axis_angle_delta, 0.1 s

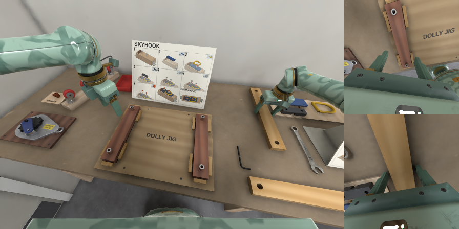R 562 -481 14, 0 0 -100, 17 98 0, 75. L 451 221 168, 0 0 -100, -59 -81 0, 71. Base. Head 0 50. Camera 138 0 501, 64 0 -77, 0 -100 0

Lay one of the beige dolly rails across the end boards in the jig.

right position: 0.1 0.0 -0.1; rotation: -0.26 -0.95 0.16 0.1
left position: 0.0 0.0 0.0
base: 0.0 0.0 0.0
